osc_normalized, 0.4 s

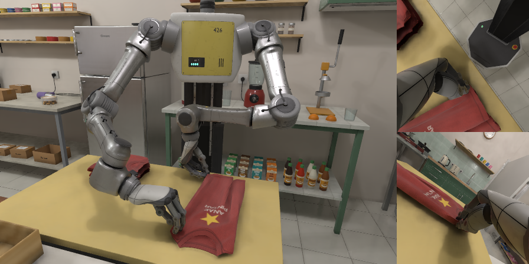R 651 -106 29, 15 48 -87, 27 82 50, 0, tips 17 40 135, 26 54 136, 6 55 136, -11 51 131. L 349 -11 29, 22 67 -71, 22 67 71, 0, tips 18 -47 134, 26 -53 135, 7 -54 136, -11 -51 131. Base. Camera 1211 -83 472, -95 4 -31, 4 100 2

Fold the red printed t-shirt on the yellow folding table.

[-0.007, -0.016, -0.002, 0.000, 0.000, 0.000, 1.00, 0.000, 0.000, 0.000, 0.000, 0.000, 0.000, 0.000, 0.000, 0.000, 0.000, 0.000, 0.000, -0.019, -0.054, -0.001, -0.017, -0.002, 0.000, 1.00, 0.000, 0.000, 0.000, 0.000, 0.000, 0.000, 0.000, 0.000, 0.000, 0.000, 0.000, 0.000, 0.000, 0.000, 0.000]
